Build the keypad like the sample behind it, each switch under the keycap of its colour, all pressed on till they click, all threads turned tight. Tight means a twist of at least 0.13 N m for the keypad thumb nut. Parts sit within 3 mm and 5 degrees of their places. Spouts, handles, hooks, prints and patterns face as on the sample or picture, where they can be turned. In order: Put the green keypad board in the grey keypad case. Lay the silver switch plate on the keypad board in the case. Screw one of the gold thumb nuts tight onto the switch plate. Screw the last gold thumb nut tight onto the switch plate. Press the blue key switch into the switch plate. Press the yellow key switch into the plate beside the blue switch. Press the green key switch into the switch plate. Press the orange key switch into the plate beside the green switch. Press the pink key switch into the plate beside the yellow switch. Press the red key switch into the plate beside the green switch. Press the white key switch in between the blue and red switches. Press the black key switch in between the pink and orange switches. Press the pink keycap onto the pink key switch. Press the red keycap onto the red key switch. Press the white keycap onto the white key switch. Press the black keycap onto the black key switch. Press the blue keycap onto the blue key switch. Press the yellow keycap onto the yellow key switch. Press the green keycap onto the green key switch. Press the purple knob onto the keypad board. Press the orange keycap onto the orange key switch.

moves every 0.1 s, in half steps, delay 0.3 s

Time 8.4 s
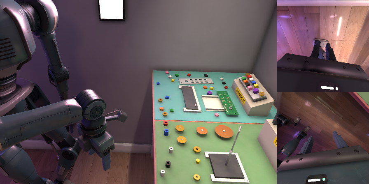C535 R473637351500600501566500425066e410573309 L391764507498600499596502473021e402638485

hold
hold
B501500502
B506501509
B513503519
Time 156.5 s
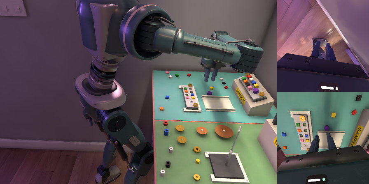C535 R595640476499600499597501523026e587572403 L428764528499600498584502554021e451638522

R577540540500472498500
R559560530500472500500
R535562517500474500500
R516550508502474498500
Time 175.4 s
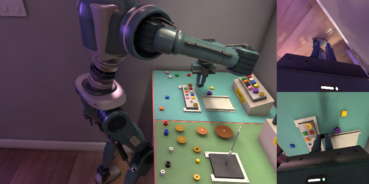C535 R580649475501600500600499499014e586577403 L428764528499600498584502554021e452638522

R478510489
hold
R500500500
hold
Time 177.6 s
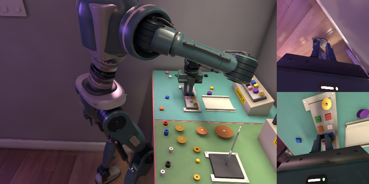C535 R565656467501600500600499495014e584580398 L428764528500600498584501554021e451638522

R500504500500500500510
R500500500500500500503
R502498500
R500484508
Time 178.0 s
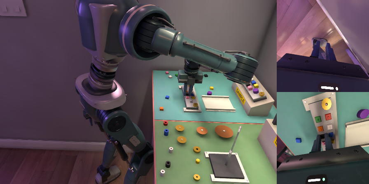C535 R566656467501600499600499495014e584580398 L427764528499600498584502554021e451638522

R495470522502500500511
R484472555508496502500
R477484585514492502500
R471492603518492503500e508512574
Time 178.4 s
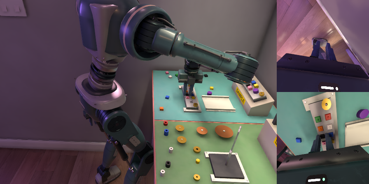C535 R566655467501600499600499495017e584580398 L427764528499600498584502554021e452638522

R469498607518492503500
R471498607520490501500
R471500607520490501500
R471500605520492501500
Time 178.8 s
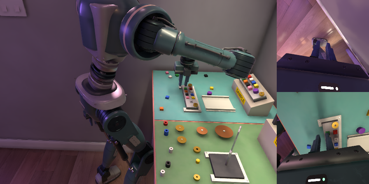C535 R561651484499600508600501500022e586582410 L428764528499600498584502554021e451638522

R469500607520492501500
R471502605522490499500
R473508595520490499500
R480516571520492499500e485516536
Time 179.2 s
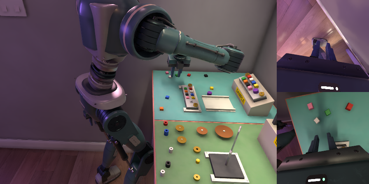C535 R555651507497597522600502507028e585586426 L428764528499600498584502554021e451638522

R487522544520492499500
R497516518512496500500
hold
R500500502502500500500
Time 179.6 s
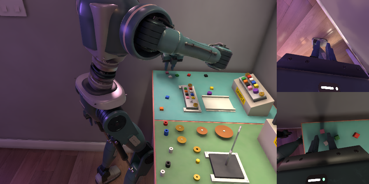C535 R549652527495593536599500514028e581590439 L427764528499600498584502554021e451638522

R500500500
R500502500
R500512498500498500500
R498522498
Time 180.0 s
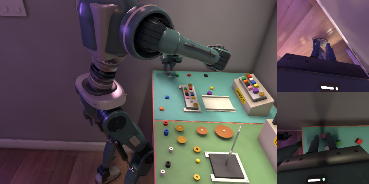C535 R548654530494591541599499516028e580592439 L428764528499600498584502554021e452638522

R500524500
R500520500
R500512500
R500506500
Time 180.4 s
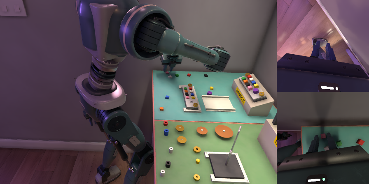C535 R548657530493591541599499517028e580593439 L428764528499600498584502554021e451638522

hold
hold
R500500500500500500485
hold
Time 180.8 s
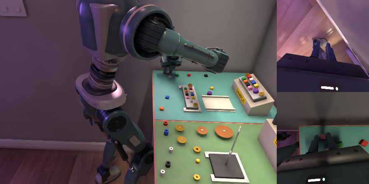C535 R548660530493591541599499517028e579595439 L428764528499600498584502554021e451638522

hold
hold
hold
R500500500500500500495
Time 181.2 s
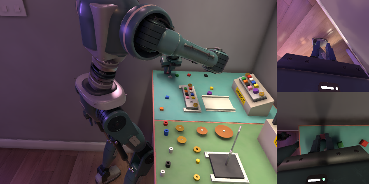C535 R548660530493591541599499517017e579595439 L428764528499600498584502554021e451638522

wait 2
R500478498
R502456492
R509446466500502500500
R516450435500506500500
R523466411500508500500
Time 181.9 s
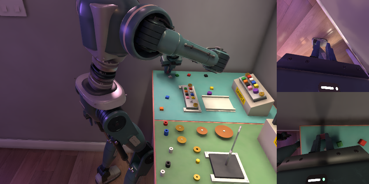C535 R548657529493591541599499517017e579594439 L428764528499600498584502554021e451638522

R525486399498508500500
R525498397498508502500e509480396
R525500397500510502500
R525500397500510500500
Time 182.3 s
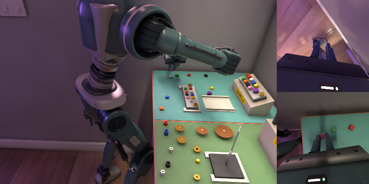C535 R552648514496591542599499513017e584589426 L428764528499600498584502554021e451638522

R525502395498508500500
R525502395498508500500
R525502395500508500500
R525502399500508500500
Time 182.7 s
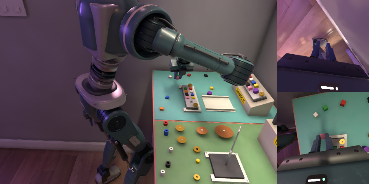C535 R557647491498591542600500505017e584585402 L428764528499600498584502554021e451638522

R523504407500508500500
R520508427500508500500
R513512452500508500500
R507510476
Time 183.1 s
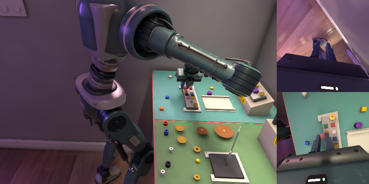C535 R563648469500591542600500499017e576578378 L428764528499600498584502554021e451638522

R502504492
hold
hold
R500506500
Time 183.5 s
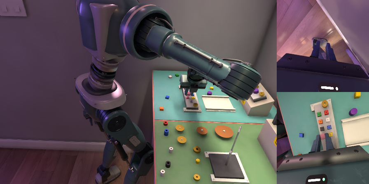C535 R565650460502591542600500495017e569573367 L428764528499600498584502554021e451638522

R500512500
R500512500
R502510500
R502508502
R500508502
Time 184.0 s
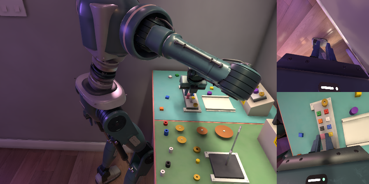C535 R565651460502591542600500495017e569574367 L428764528499600498584502554021e451638522

R500506500498502500500
hold
hold
hold
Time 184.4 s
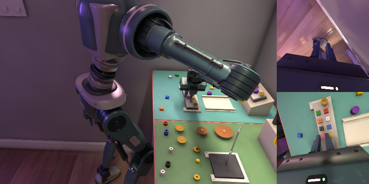C535 R565653460502591542600500495017e569574368 L428764528499600498584502554021e451638522

R500500500500500500510
R500500500500500500504
R500498500498500500500
R500492500484498500500e521496523
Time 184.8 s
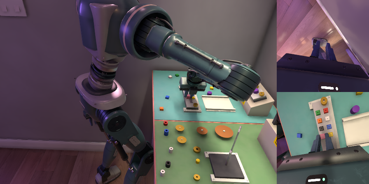C535 R565653460503591541600500494018e569575368 L428764528499600498584502554021e451638522

R500486502470498503500
R500490502462500503500
R500498498460500501500
R500498498460500501500
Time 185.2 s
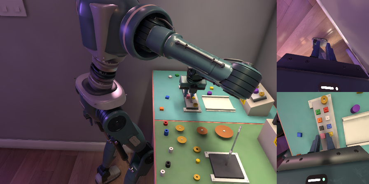C535 R565652460502594534600500495021e571574370 L428764528499600498584502554021e451638522

R500498500464500501500
R500498500478500501500
hold
hold
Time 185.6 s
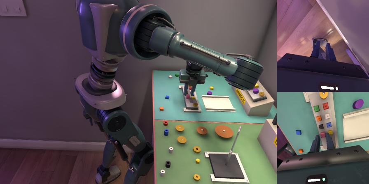C535 R565651460501600506600500495021e580577384 L428764528499600498584502554021e451638522

R500500500500500500486
hold
hold
hold
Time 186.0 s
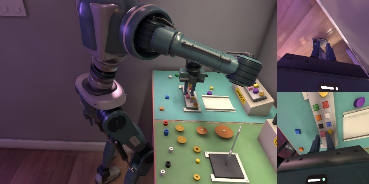C535 R565650460500600499600500495021e582578390 L428764528499600498584502554021e451638522

R500502502
R500506502
R500512500
hold
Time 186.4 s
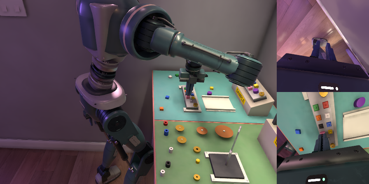C535 R565650460500600499600500495003e582578390 L428764528499600498584502554021e451638522

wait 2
R500510498
R500518498
R500528498
R500536498
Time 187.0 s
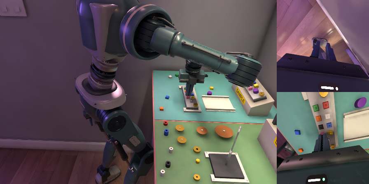C535 R565652460500600499600500495003e582578390 L428764528499600498584502554021e451638522

R500536498
hold
hold
R500516498
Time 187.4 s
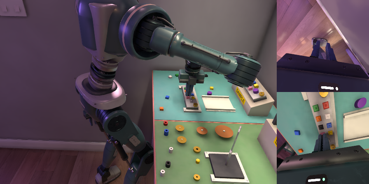C535 R565652460501600499600499495003e582578390 L428764528500600498584501554021e451638522

R500498500
R500486502
R500476508502498500525
R503480518500484500500
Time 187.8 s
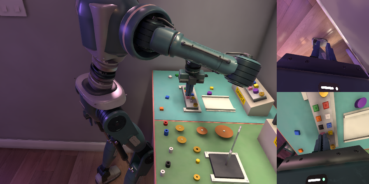C535 R565652460500600498600500495003e582579390 L427764528499600498584502554021e451638522

R507488526500470500500
R509494532500464500500
R507498532500464500500
R507498532500464500500
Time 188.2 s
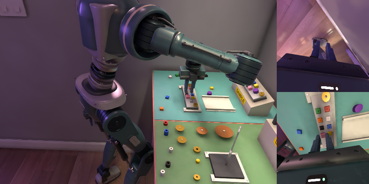C535 R565648463500600499600500503022e583578391 L428764528499600498584502554021e451638522

R507500532500464500500e511492534
R507500532502464500500
R507500532502464500500
R507500532500464500500
